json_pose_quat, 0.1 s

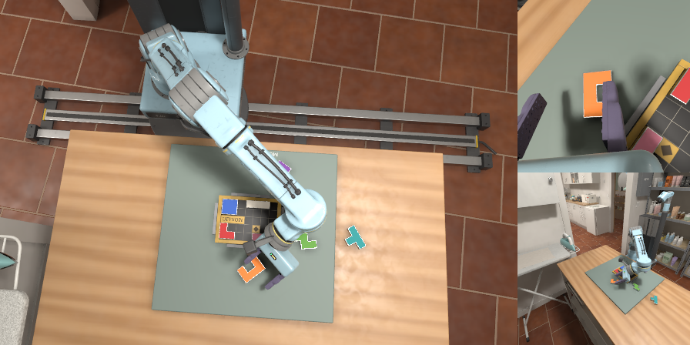R 632 298 68, 58 -58 -58, -71 -71 0, 63. Base. Camera 633 323 1028, -22 -2 -98, -8 100 -1
{"arm": {"position": [0.632, 0.298, 0.068], "rotation": [0.176, 0.820, -0.340, 0.426], "gripper": 0.063}, "base": [0.000, 0.000, 0.000]}

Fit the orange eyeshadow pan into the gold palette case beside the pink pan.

{"arm": {"position": [0.644, 0.300, 0.057], "rotation": [0.189, 0.808, -0.365, 0.421]}}
